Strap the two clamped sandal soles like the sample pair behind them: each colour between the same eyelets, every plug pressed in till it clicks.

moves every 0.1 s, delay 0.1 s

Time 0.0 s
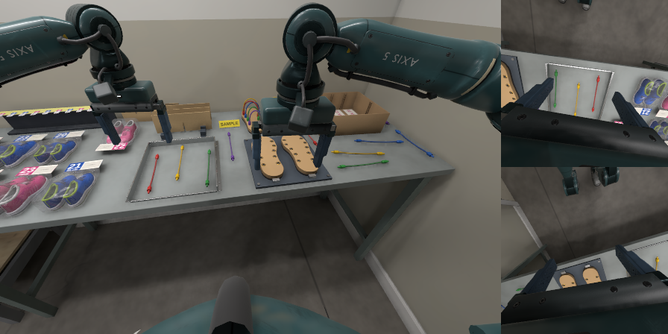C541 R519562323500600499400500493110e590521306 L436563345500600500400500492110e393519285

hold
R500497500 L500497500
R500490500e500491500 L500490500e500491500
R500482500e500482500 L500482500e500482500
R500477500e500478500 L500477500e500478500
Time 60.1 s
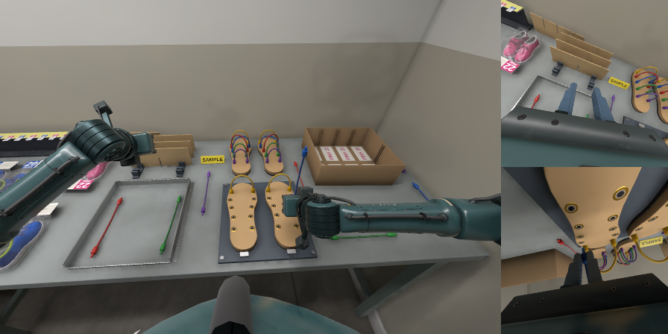C541 R534614346498564576400500497011e607562291 L422582363481564574597500525030e385572269

R501512502e498502501
R501513502
R500510501
R500509500
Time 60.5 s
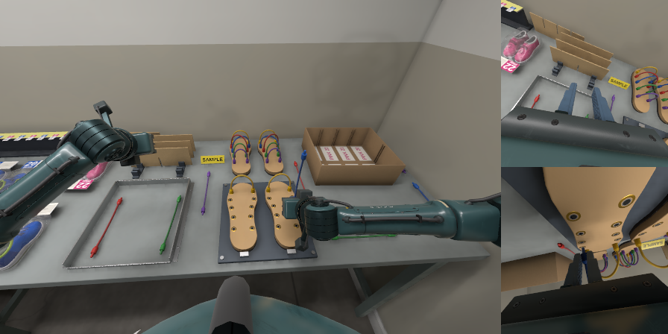C541 R534618347498564577400500497011e606563291 L422582363481564574597500525030e385572269

R500509500
R500509499
R501508499
R501508499
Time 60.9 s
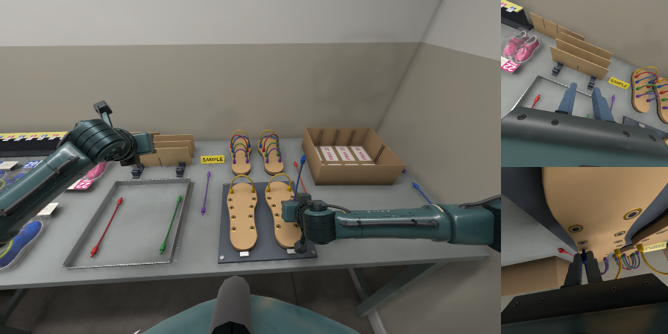C541 R534622347498564577400500497011e606565291 L422582363481564575597500525030e386572269

hold
hold
R500503499
R500501500498500499510
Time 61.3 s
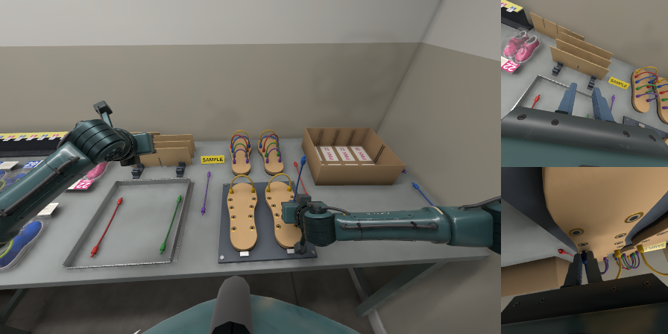C541 R534622347498563577400500497011e606565291 L422582363481564575597500525030e386572269

R500500500498500500507
hold
R500499500500500500500
R500498500
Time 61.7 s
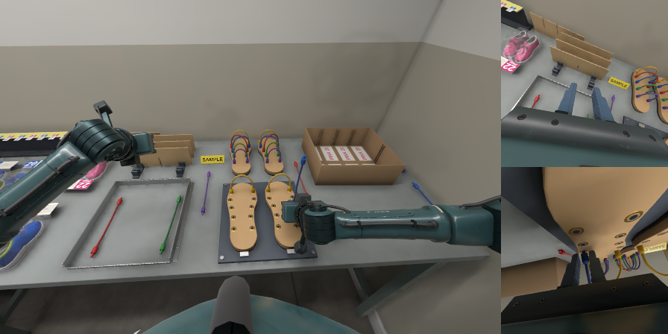C541 R534622347498564576400500497018e606565291 L422582363481564574597500525030e385572269

R500491501
R500485503
R500486504
R500491505
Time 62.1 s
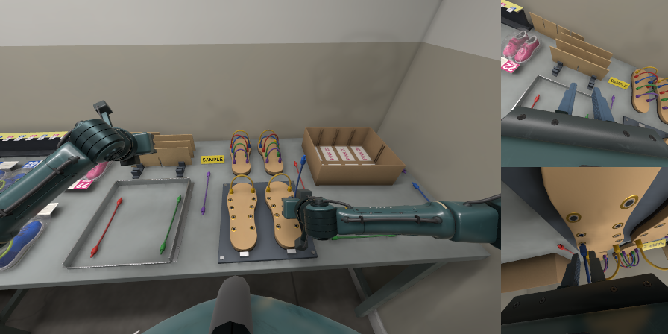C541 R534617348498564576400500497018e606563291 L422582363481564574597500525030e385572269

R500496503e499495503
hold
hold
R500500500500500500482
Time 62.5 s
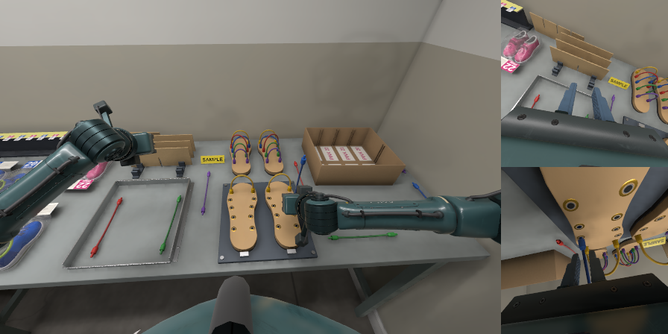C541 R534616349498564576400500497018e606562292 L422582363481564574597500525030e385572269

hold
hold
hold
R501502500
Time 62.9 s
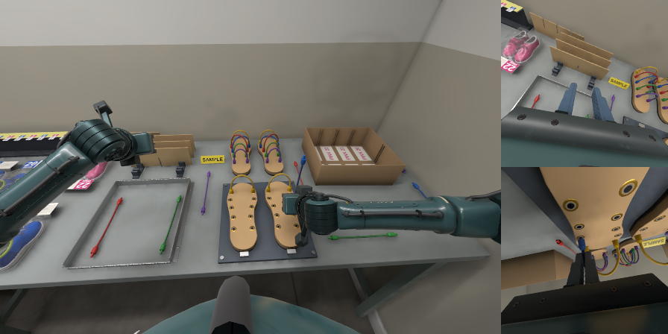C541 R534616349498564576400500497005e606562292 L422582363481564574597500525030e385572269

R501511499499500500500
R502521499497501500500
R502523498
R503522497496500499500
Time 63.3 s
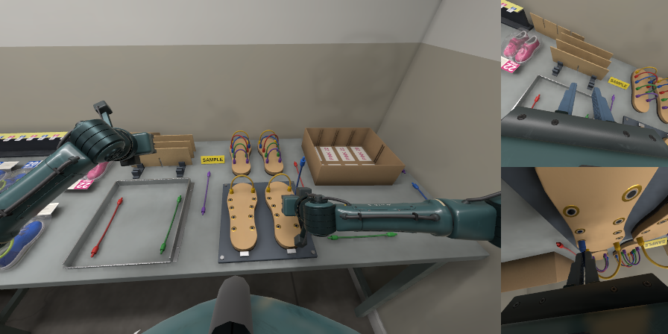C541 R534618350498563577400499498005e606564292 L422582363481564575597499525030e386572269

R503522497
R503522496
R503522495
R503520496
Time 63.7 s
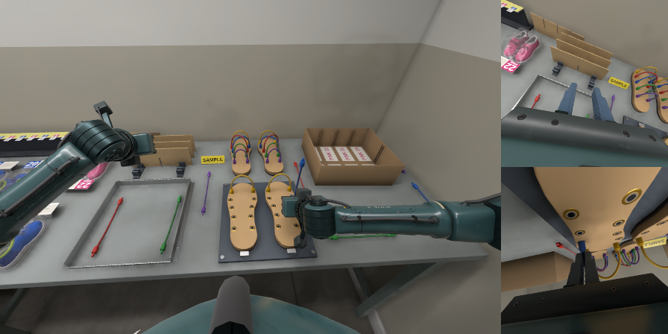C541 R534618350498563578400500497005e606564292 L422582363481564575597499525030e386572269

R502511498495500499500
R501501500497500500500
R500499501e500495502
hold
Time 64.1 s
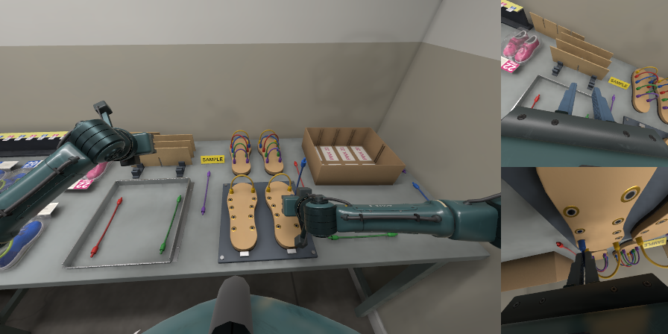C541 R534617349498564577400500497005e606563291 L422582363481564574597500525030e385572269

hold
hold
hold
R501502500500500499511
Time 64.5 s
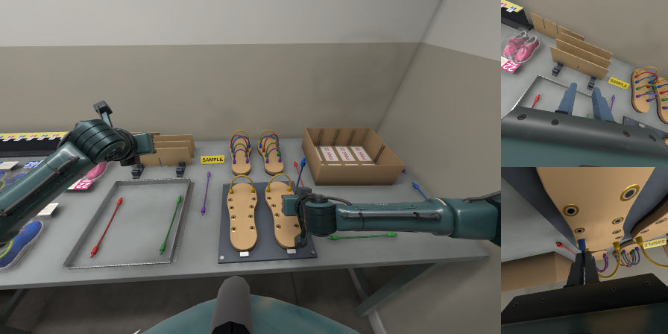C541 R534617349498564576400500498005e606563292 L422582363481564575597500525030e385572269

hold
hold
hold
hold
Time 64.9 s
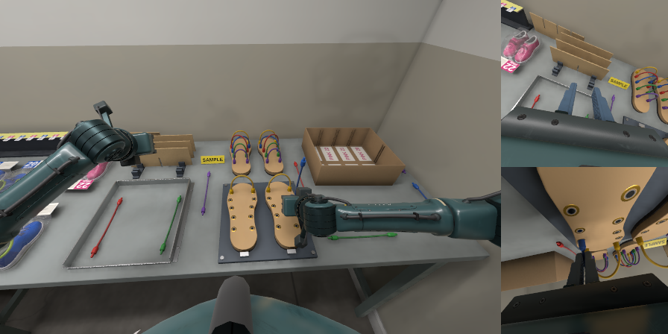C541 R534618349498564577400500498013e606563292 L422582363481564574597500525030e385572269

hold
R499499499500500500505
R499494493
R500486486501500500500
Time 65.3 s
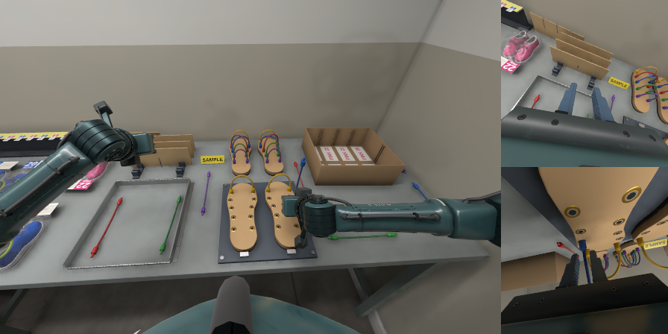C541 R534618348498564576400500498021e606563292 L422582363481564574597500525030e385572269

R506476484510499498500
R512468487522499496500
R515467491530499496500e513503486
R514469493533498497509e512505485
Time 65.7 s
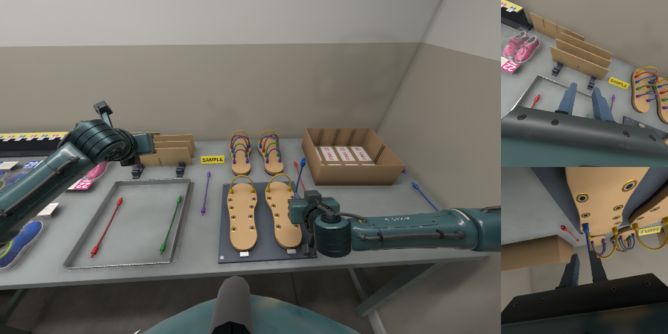C541 R538604342499541591400505497021e611563287 L422582363481564574597500525030e385572269

R513471495535497500500e510508484
R511472495537496502500e507509486
R508473495537492506500e505507488
R503475495536487509500e504504492
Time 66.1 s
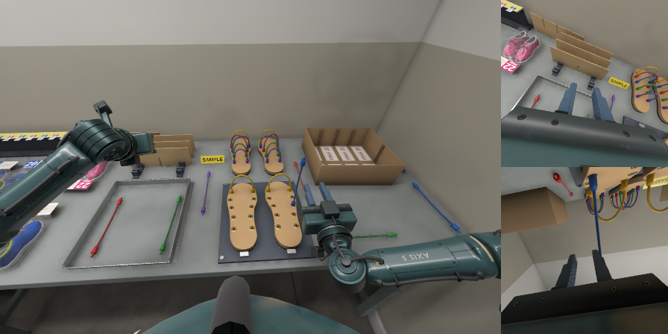C541 R543593340494495600400505494030e614565282 L422582363481564574597500525030e385572269

R496479495531481509500e503500497
R489482496523476508500e502495500
R487484499514478505500e502492502
R487486501508485502500
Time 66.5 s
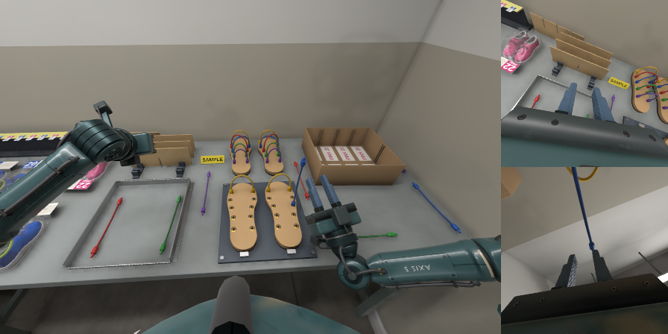C541 R540583339467453582407499463030e616564280 L422582363481564575597500525030e385572269

R491490502503492500500
hold
R500499500500500500500
hold
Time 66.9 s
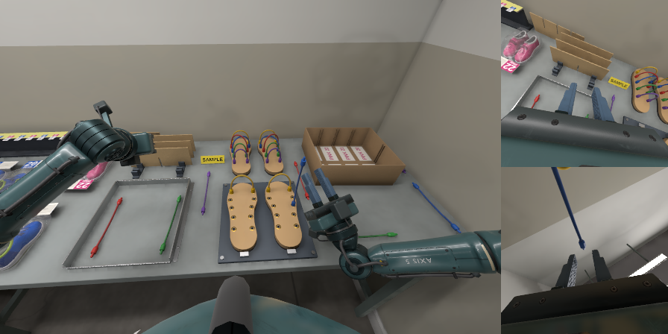C541 R538581339462450578410500456030e616562281 L422582363481564574597500525030e385572269

hold
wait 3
R496500510
R492501520500500499500
R490501523
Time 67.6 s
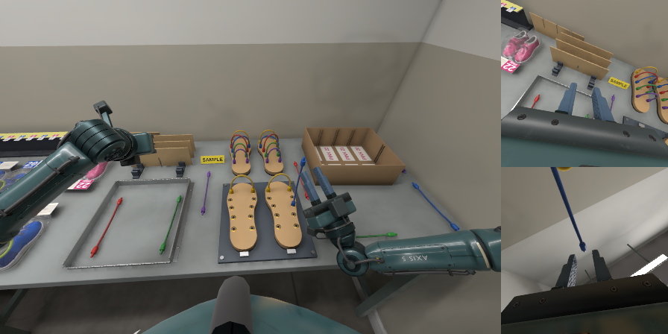C541 R536581343462450578410501456030e614563283 L422582363481564574597500525030e385572269

R491500519499500499470
R495500511
hold
R500500500
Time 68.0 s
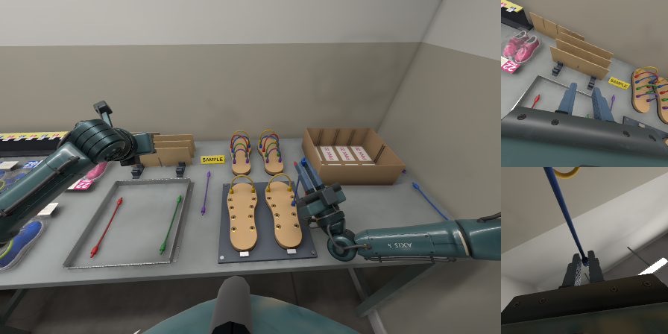C541 R533581349461451578410501456013e612564285 L422582363481564574597500525030e385572269

hold
hold
R499500500500500499500
R495502502498503493500
R491504504495506486500e501492503
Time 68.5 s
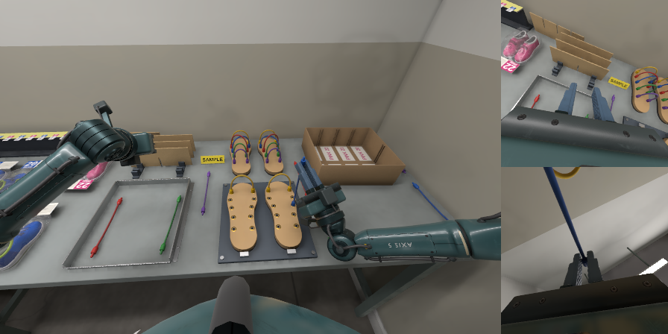C541 R533581349461453579410503457012e612564285 L422582363481564574597500525030e385572269

R486506505493508478500
R482509506492510471500
R480510507492510468500e495489510
R479510506492510466500e491488515
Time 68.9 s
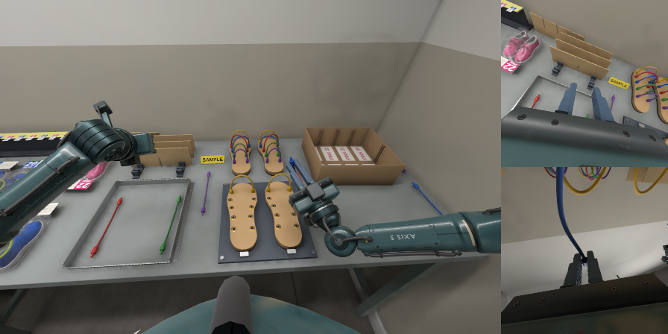C541 R525585352459479589413537468012e611559288 L422582363481564574597500525030e385572269

R479511506493509464500e485487520
R480512506493508462500e480485524
R481514505493506461500e475483526
R481516503493505461500e468482528
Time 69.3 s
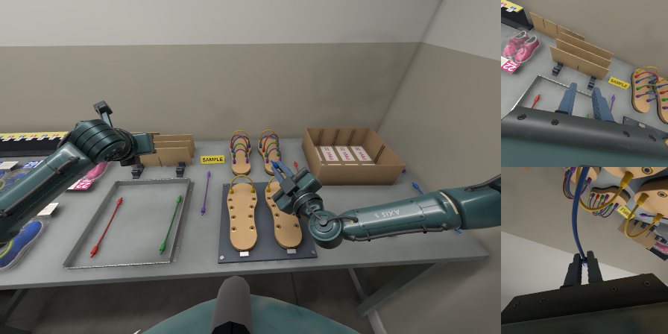C541 R517589354465507593437572471012e605554296 L422582363481564574597500525030e385572269

R483517503493503461500e463481527
R485518502492502460500e461480525
R486518500492501460500e459482522
R488518499491500461500e454482519
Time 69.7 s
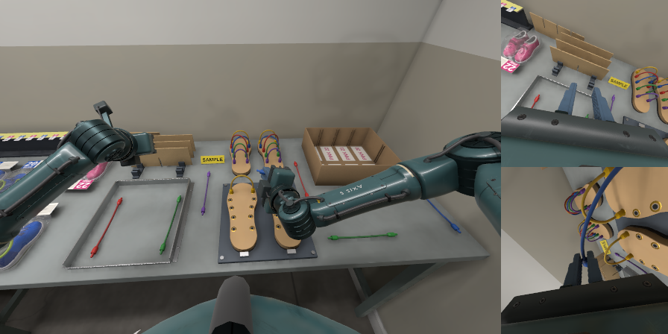C541 R509597354483536592494593463012e585545309 L422582363481564574597500525030e385572269

R489519498490500462500
R491519497489499462500
R492518495488499462500
R494517494487499462500
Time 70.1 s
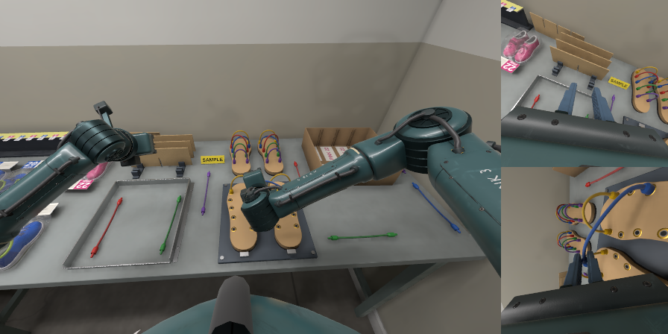C541 R505606353509553585545574449012e565539315 L422582363481564574597500525030e385572269

R497517492486500462500e451496502
R499516491486500463500
R500513491486501466500
R502512490487502469500
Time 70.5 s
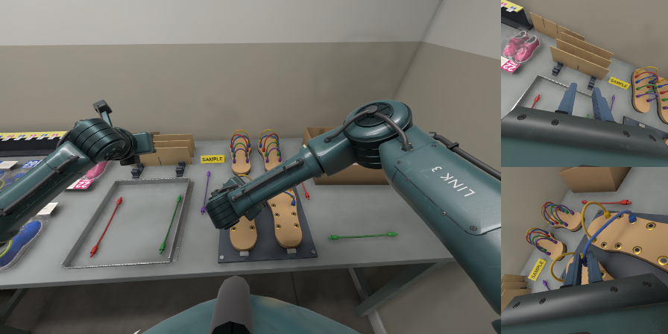C541 R505612350540556573574528438012e545539314 L422581363481564574597500525030e385572269

R502509492490501476500
R502506494493501483500
R501503497497501491500
hold
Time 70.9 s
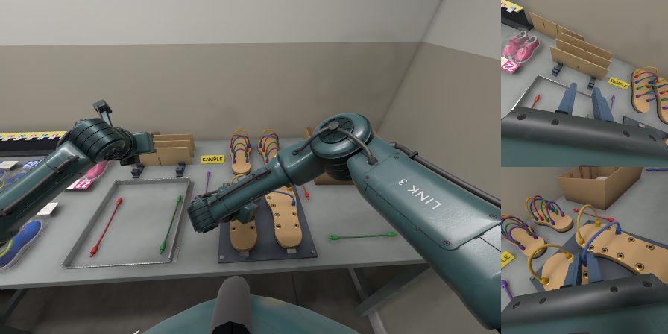C541 R505614347556550566576500436012e535543312 L422581363481564574597500525030e385572269

hold
hold
hold
hold
L500500500
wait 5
R510500507
R521501514
